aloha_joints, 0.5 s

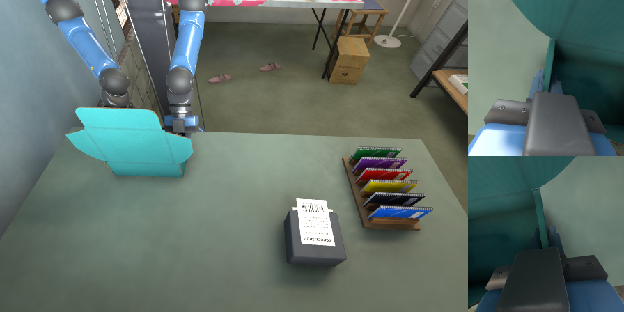R joints -44 2 79 -30 -60 51, 458 21 864, 57 -5 -82, 4 -100 9, 16. L joints 1 -17 98 -3 -42 2, 451 233 876, 62 5 -79, 4 -100 -3, 15. Torso joints 834. Base. Camera 880 421 1455, -60 -4 -80, -8 100 1
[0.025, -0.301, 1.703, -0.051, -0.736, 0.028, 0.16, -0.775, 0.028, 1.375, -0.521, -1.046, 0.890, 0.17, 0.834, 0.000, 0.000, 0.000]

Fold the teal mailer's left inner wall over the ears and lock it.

[-0.033, -0.298, 1.702, -0.204, -0.754, 0.146, 0.10, -0.788, 0.031, 1.339, -0.579, -1.031, 0.939, 0.13, 0.834, 0.000, 0.000, 0.000]
